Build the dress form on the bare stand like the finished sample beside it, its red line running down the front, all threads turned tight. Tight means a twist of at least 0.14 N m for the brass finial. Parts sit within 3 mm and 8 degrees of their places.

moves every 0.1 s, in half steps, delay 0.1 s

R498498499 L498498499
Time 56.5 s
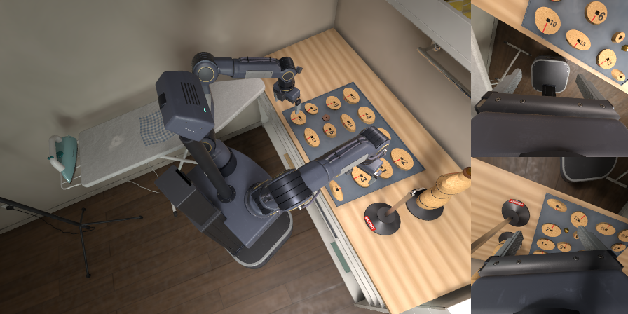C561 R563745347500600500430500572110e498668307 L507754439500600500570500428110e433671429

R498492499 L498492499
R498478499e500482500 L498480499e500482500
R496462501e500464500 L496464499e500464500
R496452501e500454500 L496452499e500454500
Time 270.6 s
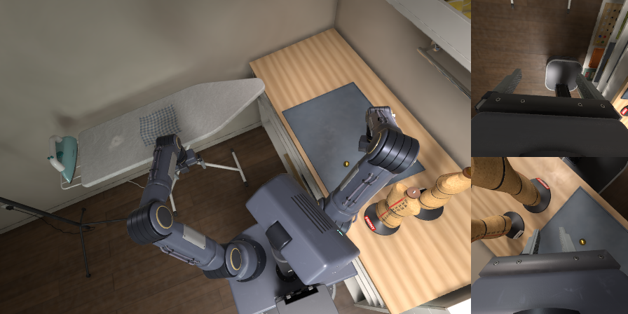C561 R585765363506593465412522543038e563660325 L401743359500600500594500533110e410658286

R474586565537564492500
R475584563536568494500e516522543
R478580560533566494500
R478584556528554498500
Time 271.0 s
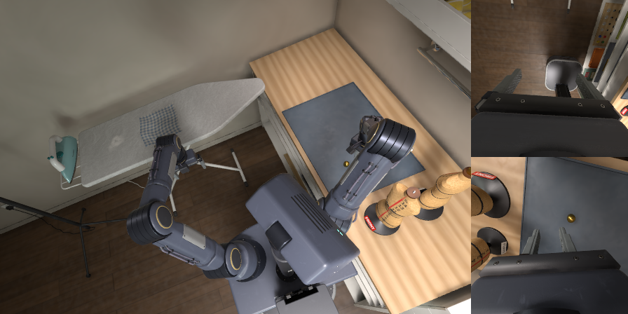C561 R580784377501599488444510582038e565664334 L401743359500600500594500533110e410658286

R479580551520538499500
R484564537510520500500
R490544522504508501500
R496522509
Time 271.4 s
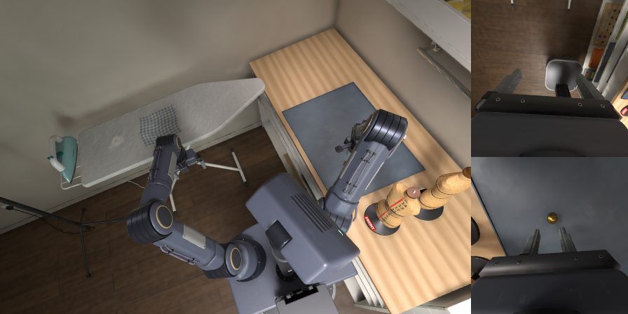C561 R576799387500600499465501594038e567672347 L401743359500600500594500533110e410658286

hold
hold
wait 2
R496510495
R490524493
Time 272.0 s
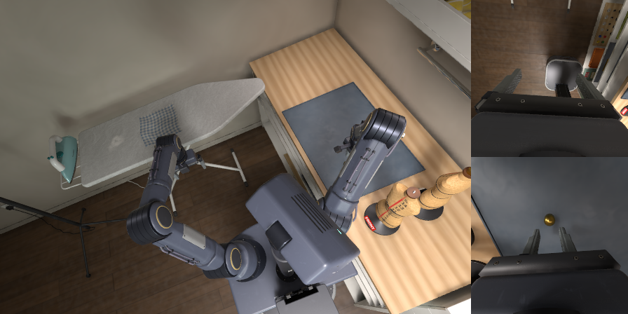C561 R575801387500600500466500594038e568674350 L401743359500600500594500533110e410658286

R486536492
R486542495
R491538496
R495528497
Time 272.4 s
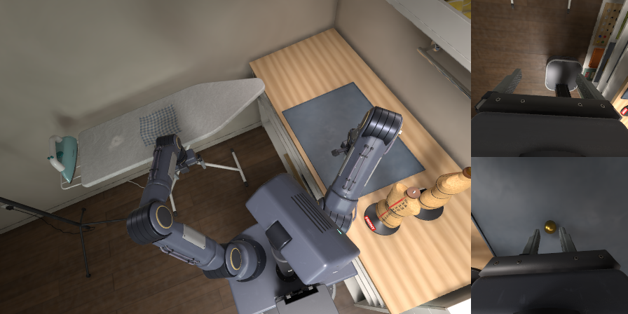C561 R573808386500600500466500594038e567678355 L401743359500600500594500533110e410658286

R500514497
hold
hold
R498498499500500500482
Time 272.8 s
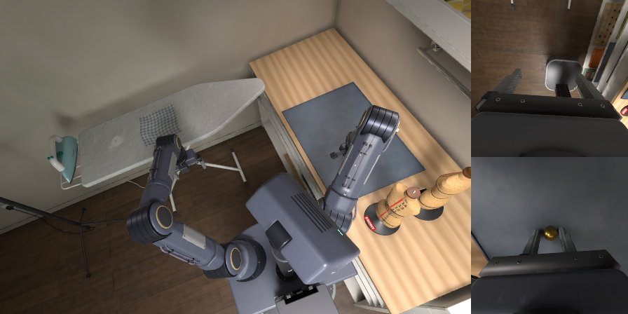C561 R573812386500600500466500594038e568681358 L401743359500600500594500533110e410658286

hold
hold
hold
hold
hold
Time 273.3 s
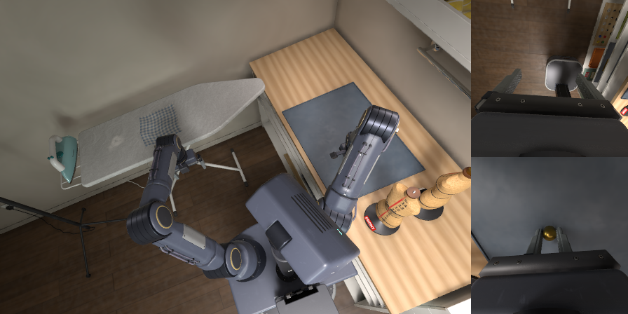C561 R573812386500600500466500594026e568681358 L401743359500600500594500533110e410658286

hold
hold
R500478497
R502452494
R506418487500496500500
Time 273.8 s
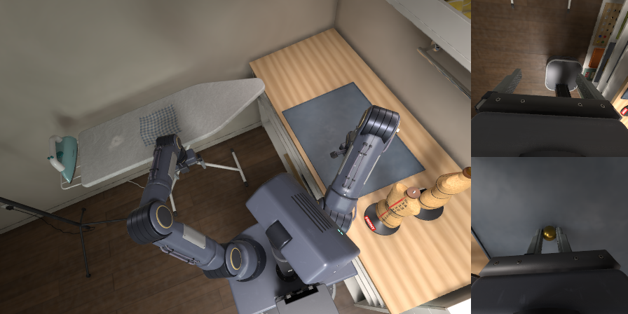C561 R573810386500600500466500594026e567680357 L401743359500600500594500533110e410658286

R508394479499492502500
R511374466498480506500
R515368457499466509500
R520372450500456510500
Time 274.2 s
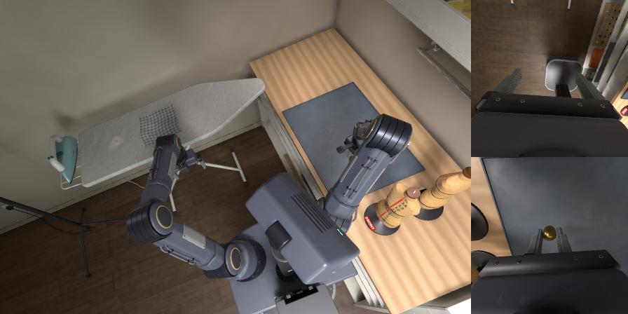C561 R575787381497600499456499590026e566667340 L401743359500600500594500533110e410658286

R522376444500452510500
R525376439503450507500
R527380436505448503500
R531380431507446497500
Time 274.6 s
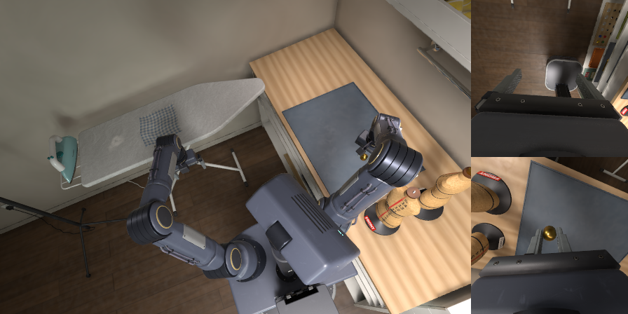C561 R580761370492600499428495570026e560657315 L401743359500600500594500533110e410658286

R534384426508446496500
R537390423505446493500
R541392417503444492500e455502417
R542400408500444493500
